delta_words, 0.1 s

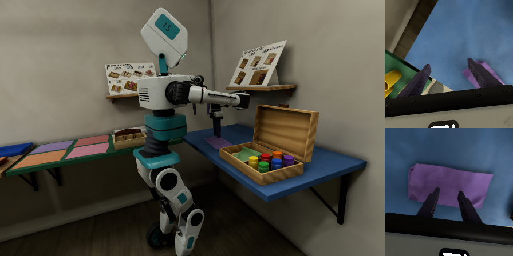R 144 377 1313, 0 100 0, 25 0 -97, 50. L 53 256 1550, 0 100 0, 93 0 -38, 100. Base. Camera 1234, -2 23 97, 100 8 0

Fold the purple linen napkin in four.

R right 1 down 13 near 1 L right 0 B500500500
